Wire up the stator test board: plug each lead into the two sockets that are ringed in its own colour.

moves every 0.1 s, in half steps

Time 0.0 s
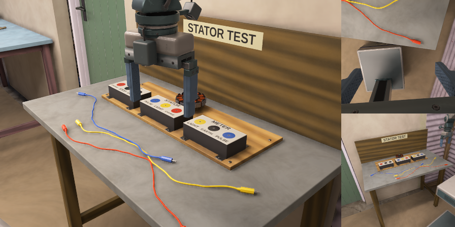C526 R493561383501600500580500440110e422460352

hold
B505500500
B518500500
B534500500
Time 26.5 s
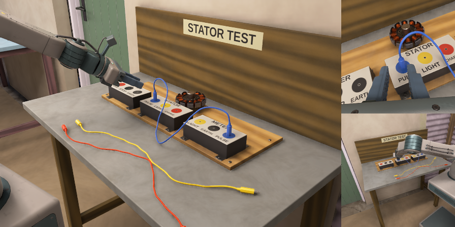C526 R470591502574555539538513408027e366519434

R451440480515494531500
R454458485512498534500
R462476488508504535500
R467494490506510534500
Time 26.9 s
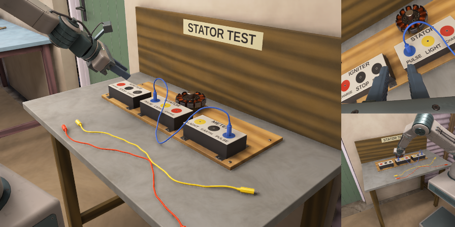C526 R460583499560567544533529410027e375493423

R467508492504512536500
R468514494503512538500
R470512495503512538500
R471512493504514536500
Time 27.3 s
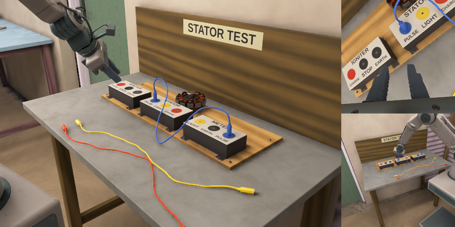C526 R455585498546579541518538409027e391482418

R468514494502512535500
R468514494501512537500
R469512492503512538500
R469512492504512536500
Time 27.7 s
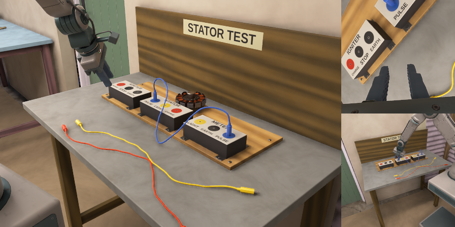C526 R448588497527588540498542409027e406476415

R469514492504512536500
R468514494503514538500
R471512493503514538500
R469512492504512536500
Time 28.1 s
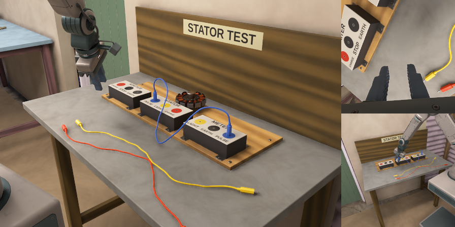C526 R441591495505591541476541412027e421475412

R469514492504512536500
R468514494501512537500
R468512494501512537500
R468512494504512536500
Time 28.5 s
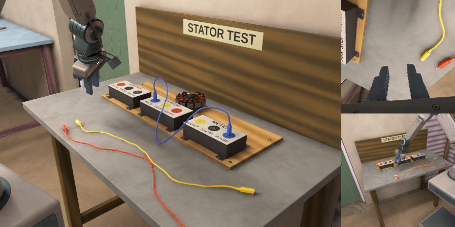C526 R434594494484589543458533416027e436477409

R469512492504514536500
R469512492503514538500e593536482
R468516494504514536500
R472522495504516534500
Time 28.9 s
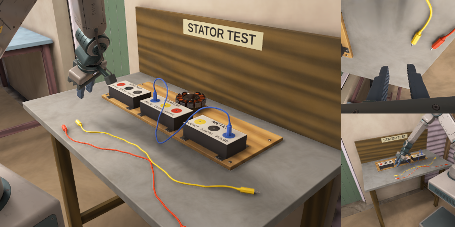C526 R427597493467581548442523422027e454484405

R475530494501520531500
R479540495499524529500
R481548495498526524500
R484554496499528522500
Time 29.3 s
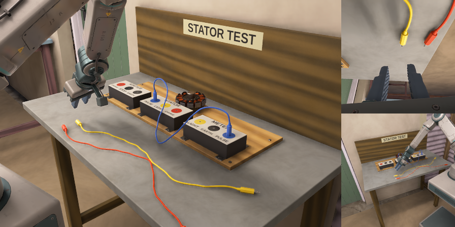C526 R423606492461574554426509434027e471498404

R486550497497526520500
R489542495498522516500
R492528498500514510500
R496512499499506504500
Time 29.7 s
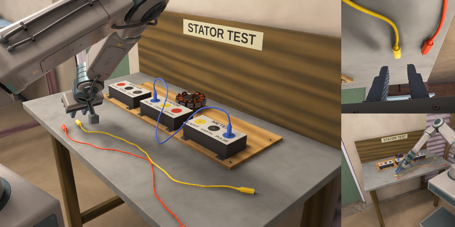C526 R421614491461571559417500445027e483515402

hold
hold
hold
R500506502
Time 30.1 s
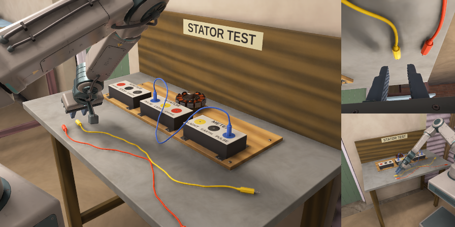C526 R421614491461571559416500445027e483515403

R497512503
R497518505
R496522507
R497524505
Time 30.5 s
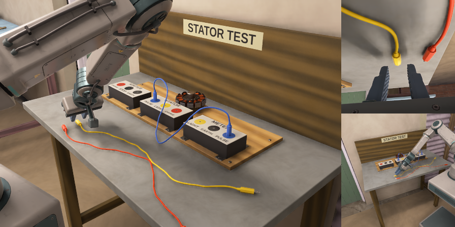C526 R420617492461571559417500445027e484519405

R497524505
R498520501
R500514502
R500508500
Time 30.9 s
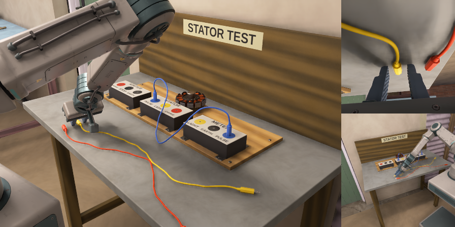C526 R420622493461571559417500445027e485523406

hold
hold
R500498500500500500473
hold
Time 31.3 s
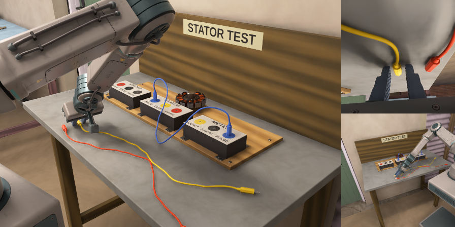C526 R420622493461571559417500445012e485524406

hold
hold
hold
R502496500501498496500
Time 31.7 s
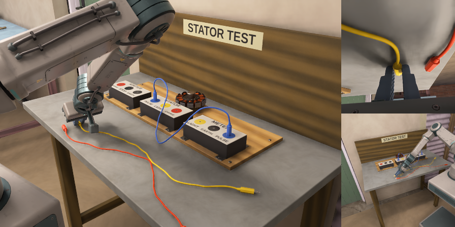C526 R420622493462571559417500445012e485524406

R504490501502496492500
R506482499503492486500
R508476500505488481500
R511468499506486475500
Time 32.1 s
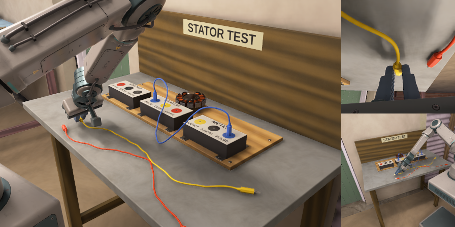C526 R422618493466574558421512439012e481516407

R513464499507484471500
R516462500506482467500
R520464501506484467500
R522466501506484468500
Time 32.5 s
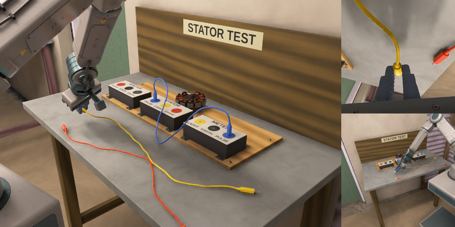C526 R425610493477578558434532432012e470501408

R529468501506484468500
R533468502504486466500
R536468503504486466500
R538468503504486466500
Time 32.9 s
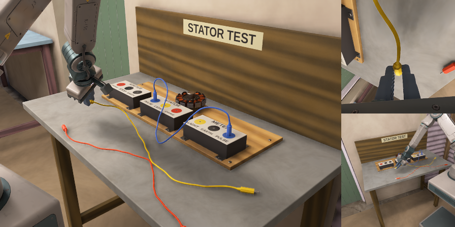C526 R432603494490580559452548427012e458489407

R541468502504486466500
R541468502504486466500
R543466502502488466500
R545464503500488465500
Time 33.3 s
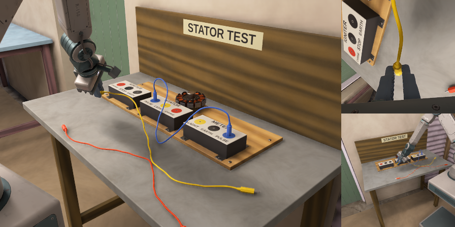C526 R441596494504579561474559424012e447480406

R545462503500488465500
R547466501500488465500
R551472500498488467500
R553480501496488466500
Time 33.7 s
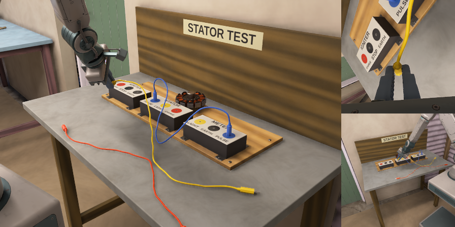C526 R451589494518577561496562422012e436474405

R556488499492488467500
R560492498490488467500
R560496498490488467500
R561498496488488466500
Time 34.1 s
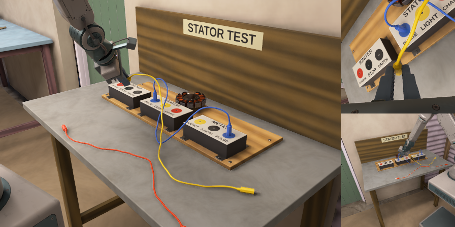C526 R464588494531575558519555418012e428474408

R561498496485490468500
R561498496485490469500
R560500498485488469500
R560508500483488469500
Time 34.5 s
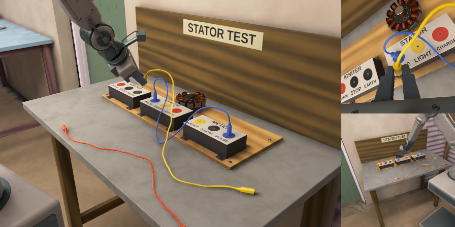C526 R477588493544573552537539415012e421477414

R557516504481488470500
R551526509478490472500
R549532512478488474500
R538538512479488476500
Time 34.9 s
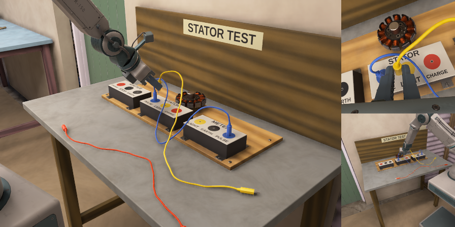C526 R487593495554571545550516415012e414486425

R529540507480488481500
R517534504481490485500
R510526502486492488500
R502514500493496494500
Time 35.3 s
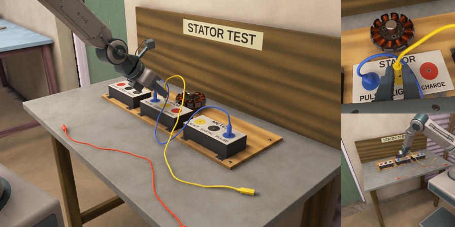C526 R491600496558571540556501417012e409496433

R502506499
R500500500500500500500
hold
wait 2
R499506498500498498500
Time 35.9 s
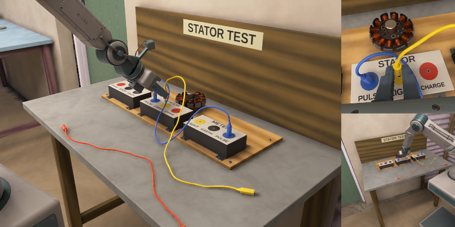C526 R491600496558570540557500418012e409497433

R498510500502496499500
R498510500
R502508499
R500508500
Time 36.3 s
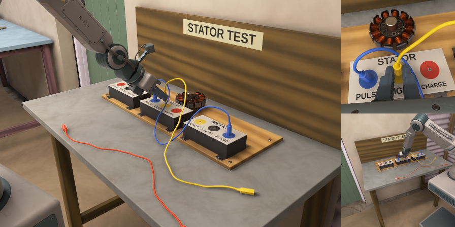C526 R490603496558570542558501418012e411497433

R500508500
R500510500
R500514500
R498522500
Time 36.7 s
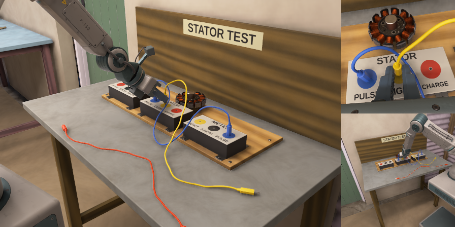C526 R491605496559569542558501418012e411498434

R498530500
R498534500
R498540500
R498534500
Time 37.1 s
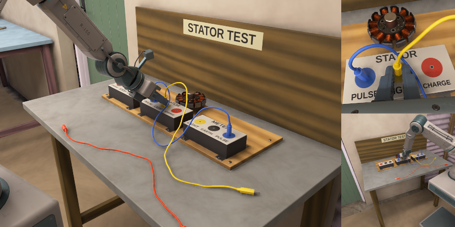C526 R491607496560567543558501418012e412500436

R498532500
R498520500
R498510500
R498502500
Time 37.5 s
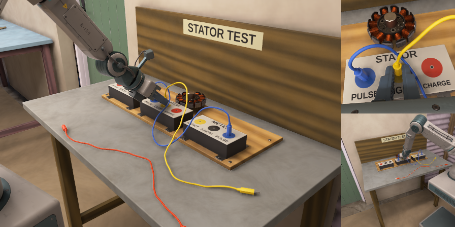C526 R491607496559568543558501418012e412500435

R498498500
hold
hold
R498498500500500500516
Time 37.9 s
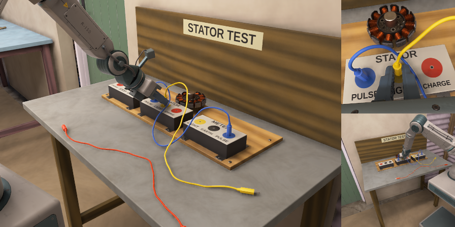C526 R491607496559569542558501418012e412499435

hold
hold
R500498498
R499496498
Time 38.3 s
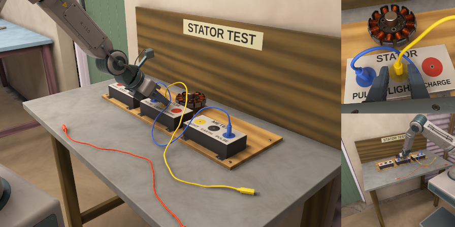C526 R490606496559569542558501418028e412499435

R495492495498498500500
R488484489
R480474481496496499500
R478462472493492496500
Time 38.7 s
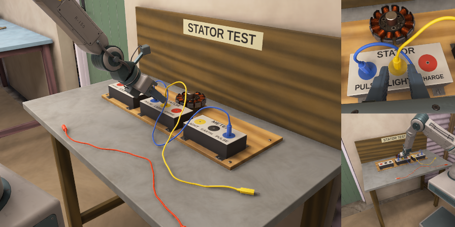C526 R487602493558570542560498420028e409496432

R480454464488488491500
R488452456484484488500
R496450448479480486500
R504450441477478486500
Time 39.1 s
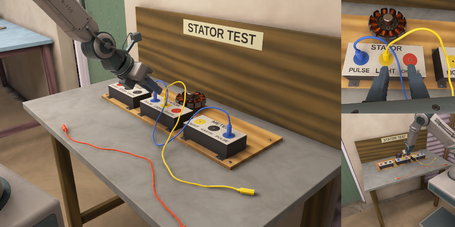C526 R485593485559570541568485428028e404486425

R506452442475478486500
R510458443475478486500
R515468446474478487500
R523484448471478491500
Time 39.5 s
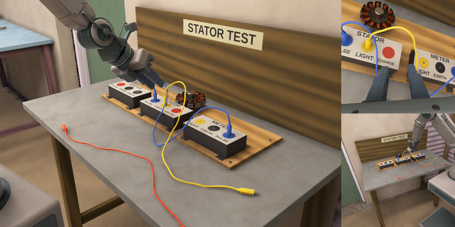C526 R488583471559571537577464447028e402478416

R529498449471480493500
R532506452470480495500
R534510453468480494500
R536510453468480494500
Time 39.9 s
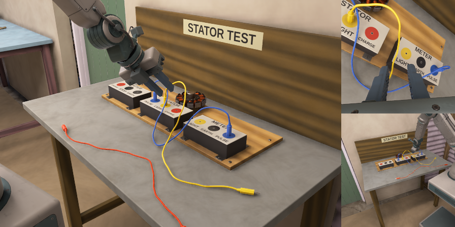C526 R494584462558576530581452466028e408476413

R536512455468480496500
R536512455470480497500
R536512453470480497500
R534512453468480494500
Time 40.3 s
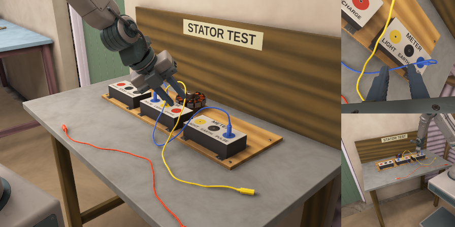C526 R501587452556580521583444491028e415475413

R534510455468480494500
R534512455468480496500
R536510453470480497500
R536512453470480495500
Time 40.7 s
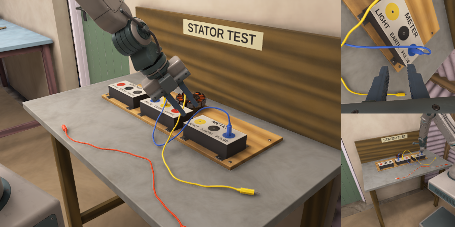C526 R509589442557582510580442517028e420477414

R534512455470480495500
R534512455468480494500
R536510453468480494500
R536510453468480494500
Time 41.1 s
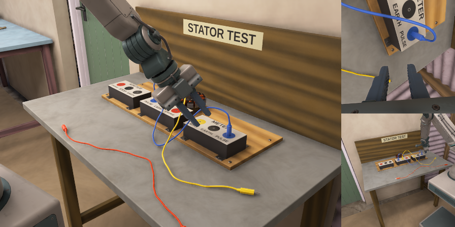C526 R516592432559581500573446541028e424480417

R536510453470480495500
R536510453470480497500
R536510453468480496500
R534512453468480494500
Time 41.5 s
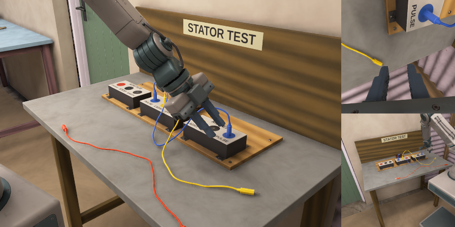C526 R525594421563577490563458566028e427485421

R534512455470480495500
R534512455470480495500
R534516455470480497500
R528528460469478499500
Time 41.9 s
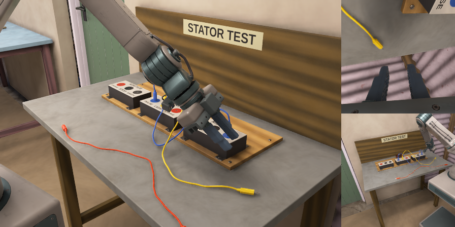C526 R531597412566573484552471580028e429493428

R526540463471478501500
R523550466472478503500
R519556472474476504500
R514554475478478505500
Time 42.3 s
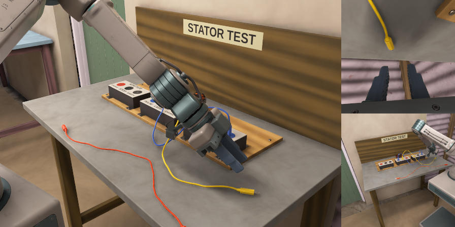C526 R537609404568571480535492593028e433509437

R511546482480482505500
R508530485487490503500
R503512495496496501500
R500502498
